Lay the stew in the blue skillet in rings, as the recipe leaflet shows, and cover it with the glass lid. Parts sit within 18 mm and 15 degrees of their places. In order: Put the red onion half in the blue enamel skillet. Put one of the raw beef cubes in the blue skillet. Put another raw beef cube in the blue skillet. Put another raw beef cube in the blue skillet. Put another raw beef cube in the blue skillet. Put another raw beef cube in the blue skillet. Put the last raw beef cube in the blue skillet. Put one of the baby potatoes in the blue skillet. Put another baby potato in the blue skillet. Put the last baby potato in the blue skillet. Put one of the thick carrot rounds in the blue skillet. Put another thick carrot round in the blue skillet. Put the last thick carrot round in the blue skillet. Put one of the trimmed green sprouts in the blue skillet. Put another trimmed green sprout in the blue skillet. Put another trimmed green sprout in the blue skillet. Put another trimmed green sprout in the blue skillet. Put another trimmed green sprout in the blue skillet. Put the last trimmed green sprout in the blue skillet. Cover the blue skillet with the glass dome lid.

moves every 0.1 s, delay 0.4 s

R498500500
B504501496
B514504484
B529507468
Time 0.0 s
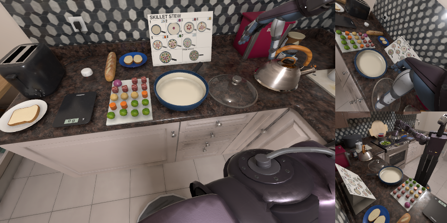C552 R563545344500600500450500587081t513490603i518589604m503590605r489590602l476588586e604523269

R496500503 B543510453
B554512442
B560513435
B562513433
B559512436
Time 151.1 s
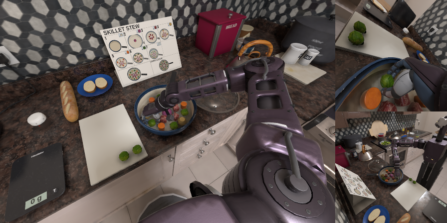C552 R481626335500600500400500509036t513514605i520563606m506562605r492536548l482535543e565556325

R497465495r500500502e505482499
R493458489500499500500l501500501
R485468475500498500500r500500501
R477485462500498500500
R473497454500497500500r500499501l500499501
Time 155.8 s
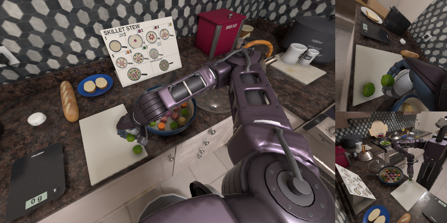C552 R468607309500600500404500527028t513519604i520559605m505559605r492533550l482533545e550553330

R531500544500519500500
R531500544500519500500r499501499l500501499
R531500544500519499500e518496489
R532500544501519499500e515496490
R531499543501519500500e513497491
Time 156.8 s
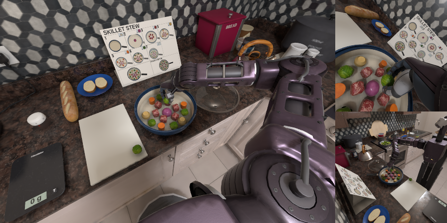C552 R501607355499600500441500581026t513519604i520558605m506558605r491535547l482535543e578551317

R505513507501507500500
R500507501
hold
hold
hold
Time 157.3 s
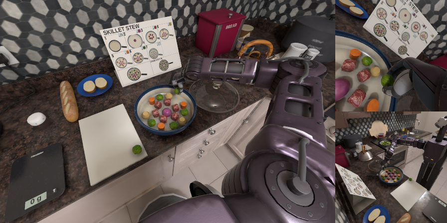C552 R513611372500600499465500594026t513520604i520558605m506558605r491535547l482535543e579552316

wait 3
R499499498
hold
R499499499
hold
hold
R499509499
R499518499
R499527500
R499528500
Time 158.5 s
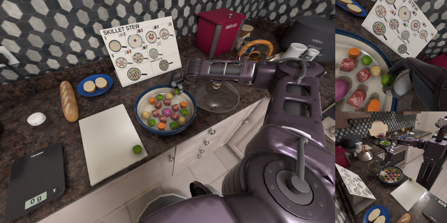C552 R513612372500600500466500594026t513520604i520558605m506558605r491535547l482535543e579553317

R499524500
R499515499
R500507499
hold
hold
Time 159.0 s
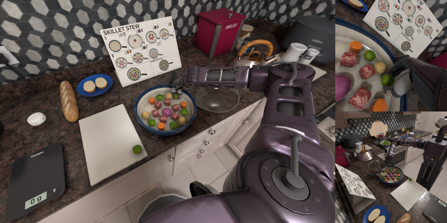C552 R513622372500600500466500594026t513520604i520558605m506558605r491535547l482535543e577556318

hold
Rt500504499i500498499m499498499
Rt500499500i500499500m500499500
R499500499t500498500i500502500m500502500
Rt500496500i500505500m501505500
hold
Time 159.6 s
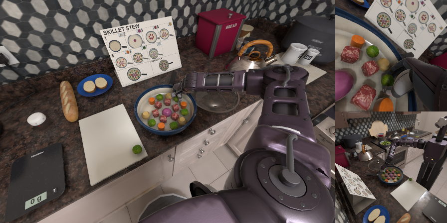C552 R513626372500600500466500594026t513520604i520558605m506558605r491535547l482535543e576558318

hold
Rm500502500
hold
R499493499e501494500
R499482499m499501500
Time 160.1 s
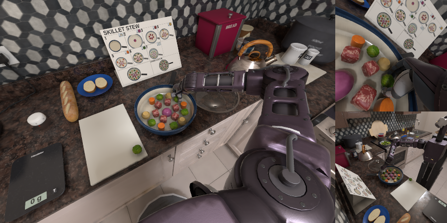C552 R513626372500600500466500594034t513515604i520562605m506562605r491535547l482535543e576558318

R498469496500498500500i500501500r500500501l500500501
R495458491500494499500r500499505l500499504
R488462480500488499500r500499504
R479478466500483500500l500499502
R473493457500480500500r500500502l501499503
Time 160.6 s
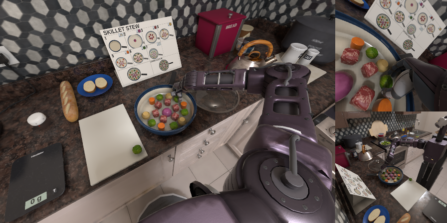C552 R513623372499600500466500594036t513515604i520563605m506564605r491535547l482535543e576556318

R471500453499480500500
R471502453499480500500r500500502l501499502e496500503
R471502453499480500500r500500502l500500502e493500505
R471502454500479500500e491499507
R470502453500479500500r500500502
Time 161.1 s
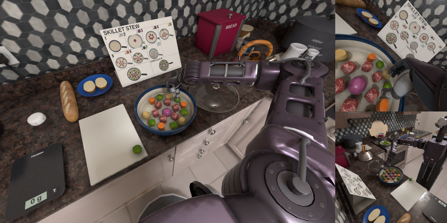C552 R505609360500600501446499584037t513515604i520564605m505564605r491534551l482533547e580552316

R470502453500480500500
R471502453499480500500
R471502453499479500500
R472501454499480500500
R472502454500480500500e469502515
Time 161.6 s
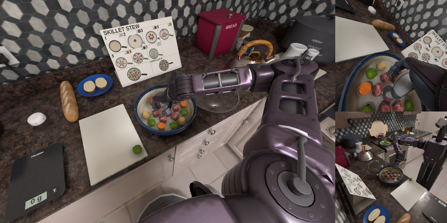C552 R491611337500600501420500560037t513515604i520564605m505564605r491534555l482533550e575552319

R472503455500481501500
R477506463500483500500
R486509476499488500500
R493509488499493500500
hold
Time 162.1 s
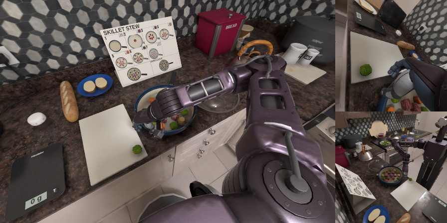C552 R477611313500600500404500528037t513515604i520564605m505564605r492534555l482533550e562554326

R499501498
hold
hold
R500510500t500496500i500504500m500504500
R500521500
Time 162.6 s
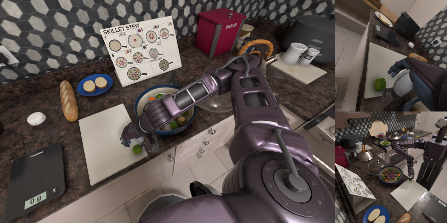C552 R470614302500600500400500509037t513515604i520564605m505564605r492534555l482533550e552557329

R500524500
R499520499
R499512499
hold
hold
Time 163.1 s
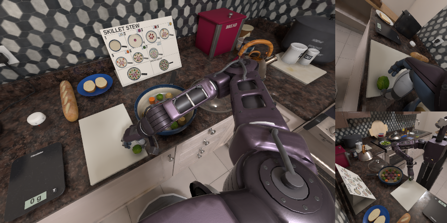C552 R470620302500600500400500510043t513511604i520567605m505567605r492534555l482533550e552560329

hold
Rt500506500i500495500m500495500
hold
Ri500495500m500495500
Rt500504500i500495500m500495500
Rt500504500i500495500m500495500
Rt500499500i500501500m500495500
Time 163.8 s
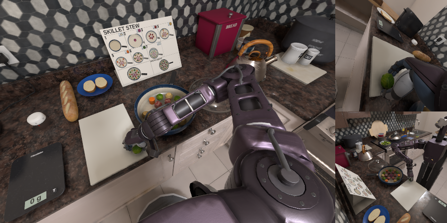C552 R470624302500600500400500510042t513512604i520567605m505567605r492534555l482533550e552563329

Rt500503500i500499500m500499500
Rt501508499i499497499m500499499r500500498l501500498
Rt501508499
Rt500505499r500500497l501500498
R499494499i500497500m500498499l500500498
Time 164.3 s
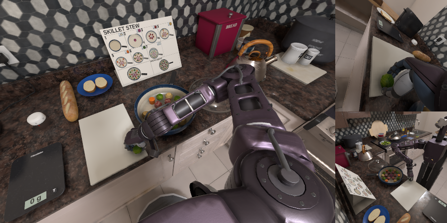C552 R470624302500600500400500510032t512516605i520561606m505560605r492534555l482533550e552563329

R499483499r500500498l500500498
R500470502500503500500t500506499i500496500m500497500r500500498l500500498e503479502
R500460507500508500500r500500498l500501498e504472502
R501462519500514500500t500507499i500496499m500496499r500501498
R502476534500518500500i500496499
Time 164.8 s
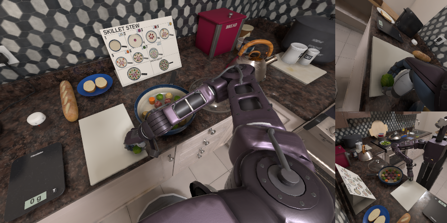C552 R470623302500600500400500510031t513518604i520561605m505560605r492534553l482533548e552563329

R503489546500519500500t500508499r500501499l500501499
R504497550500520500500r500501499
R504499551501520500500r500501499
R503500550501520499500t501508498i499496499m500496499r500501499l500500499
R503500550501520499500i499495499r500501499e500496501
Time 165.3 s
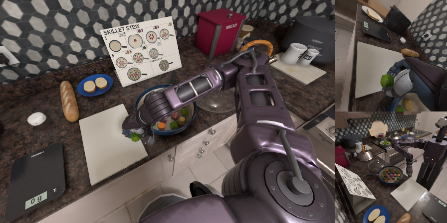C552 R471608310500600500404500527029t512518604i520560605m505559605r492534550l482534545e555553329

R503500551500520500500t501509498m500495499r500501499
R503500550501520500500l500501499
R503501549501519500500
R503507540501517500500
R502513525501513500500
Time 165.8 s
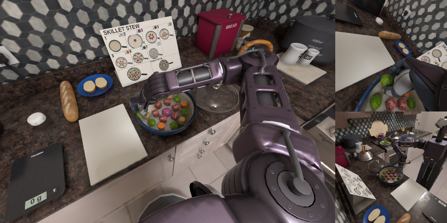C552 R473607336500600499419501558027t513519604i520559605m505559605r492536548l482534544e558551328

R500514510501508500500
R500508502501504500500
hold
hold
R499499498
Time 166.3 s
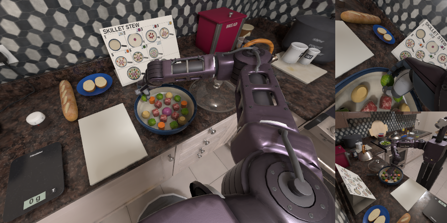C552 R474609358500600499440500580026t513520604i520559605m505558605r492537548l481535543e555552329

R499500498
R499508498
R499518498
R499526498
R499528498
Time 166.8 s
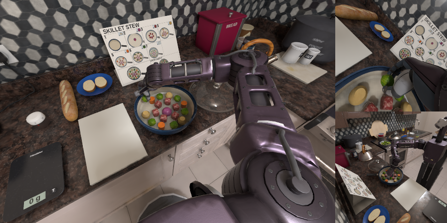C552 R474611359500600500443500582026t513520604i520559605m505558605r492537548l481535543e554553329

R500524498
R500516498
R500507499
R500502499
hold
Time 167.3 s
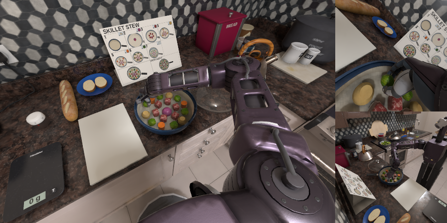C552 R474622359500600500443500582026t513520604i520559605m505558605r492537548l481535543e552558329

hold
Rt500504500i500498500m500498500
Rt500499500i500499500m500499500
Rt500498500i500502500m500502500
Rt500496500i500504500m500504500
Ri500504500
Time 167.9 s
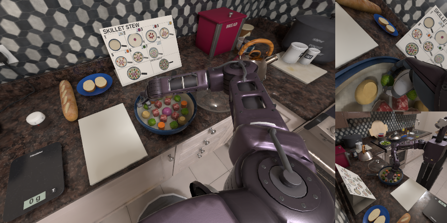C552 R474625359500600500443500582026t513520604i520559605m505558605r492537548l481535543e552561329

Rm500504500
Rr500500501l500500502
Ri500501500r500497503l501498504
R499494499r500497504l501498505
R499484499r500499505l500499503
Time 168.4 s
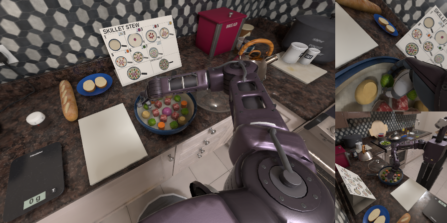C552 R474625359500600500443500582034t513516604i520563605m505562605r492537548l481535543e552561329

R499469499r500500504l500500502e504482501
R500455499
R506449500500499500500r500500502l500500501
R516452503l500500501
R530465508500499500500
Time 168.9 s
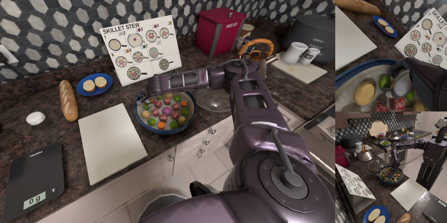C552 R474621359500600500443500582036t513515604i520564605m506564605r492534553l482534548e552560329

R543482513l501499501
R551495515500498500500
R553500516e538499478
R553500516e534498477
R553500516500499499500
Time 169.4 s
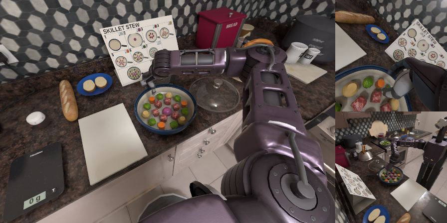C552 R483600361500600500442499582036t513515604i520564605m506564605r492534555l482534549e561549327

R553500515
R552499516500499500500
R553499516500499500500
R553500516500498500500
R552500516
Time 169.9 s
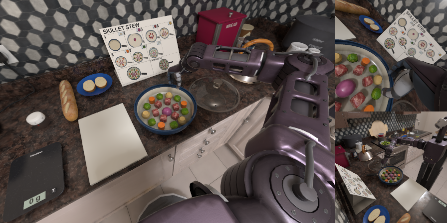C552 R510599370500600500440500580036t513515604i520564605m506564605r492534555l482533550e579549316

R553499516500499499500
R553499516500499499500
R552500516500498499500
R551500516
R549500515
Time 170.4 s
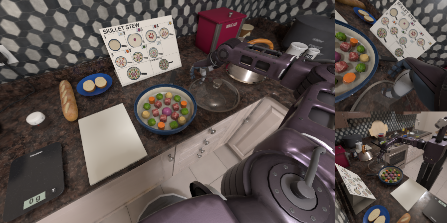C552 R537599379499600500439500579036t513515604i520564605m505564605r492534555l482533550e590550307

R539502512501499499500
R525505507
R512505503
hold
hold
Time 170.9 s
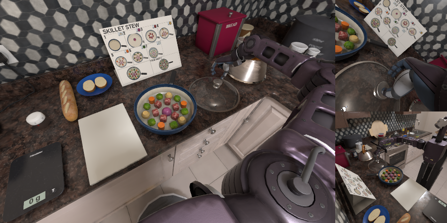C552 R564600387499600499437500578036t513515604i520564605m505564605r492534555l482533550e591551305

R499500499
hold
R498500499t500494500i500506500m500506500
R493502498t500491500i500509500m500509500
R488506498t500492500i500508500
R489515498
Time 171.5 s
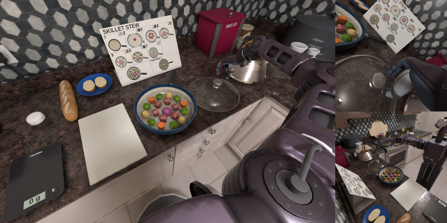C552 R569601389500600500436500577036t513515604i520564605m505564605r492534555l482533550e590551306

R494523499
R498522499
R499516499
R499507499
hold
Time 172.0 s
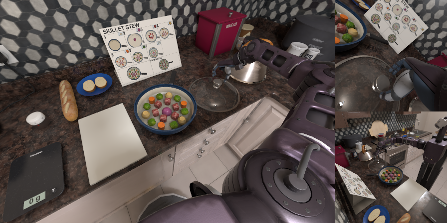C552 R565606388500600500436500577054t512506604i520573605m506573605r492534555l482533550e590552306

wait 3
Rt500506500i500495500m500495500
hold
Ri500495500m500495500
Rt500504500i500495500m500495500
Rt500499500i500495500m500495500
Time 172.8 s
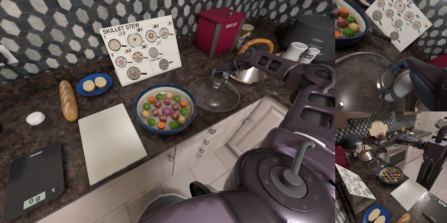C552 R565612388500600500436500577054t512506604i520573605m506573605r492534555l482533550e589553307

Ri500495500m500495500
Rt500501500i500499500m500499500
Rt501516498i499494499m500495498r500500499l500500499
Rt502530493i499488498m499489496r500500497l500500498
Rt504538488i498482496m499483494
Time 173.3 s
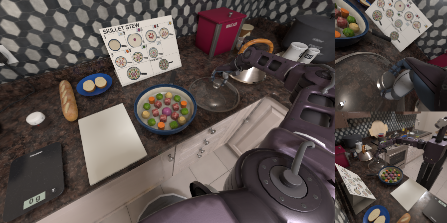C552 R565612388500600500436500577042t513511605i520566605m505565605r492534555l482533550e589553307

R499496499l501500498
R498489499t504537487i498480495m500481494r500500498l501500498
R498478499i498479495r500500498
R499466499r500500498l500500498
R498457498
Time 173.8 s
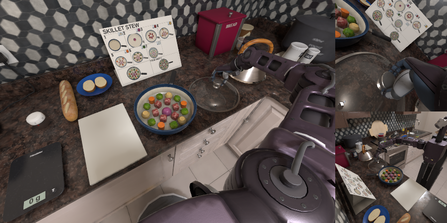C552 R565612388500600500436500577038t513513604i520564605m505563605r492534553l482533548e589553307

R496456497t503537486r500500498l500500498
R493462495
R489471493500499500500
R482481490r499501498l500501499
R475490487
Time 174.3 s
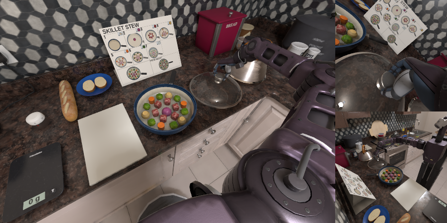C552 R565601388500600500436500577037t513513605i520564606m505563605r492534550l483533545e590551306

R469496483500499500500
R464497480500498501500
R458497478
R453497476500498500500
R451498475500498500500
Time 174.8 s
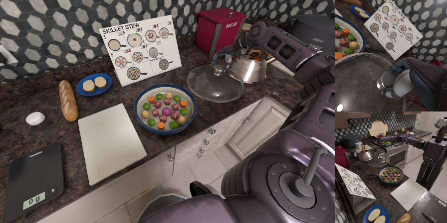C552 R558589385500600500436500577037t513514605i520564606m505563605r491535548l482534544e592549304

R450498474500498500500
R450498473500498500500
R451497474
R451497474500498501500
R453499476
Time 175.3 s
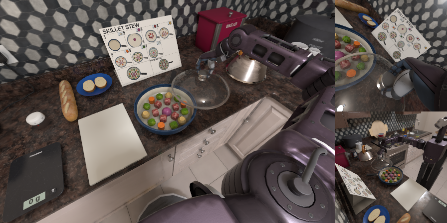C552 R537589374500600500434500575037t513514605i520564606m505563606r491535548l482534543e592549303

R458501478499498500500
R464503481
R471504484500499500500
R477504486
R483503489500499501500
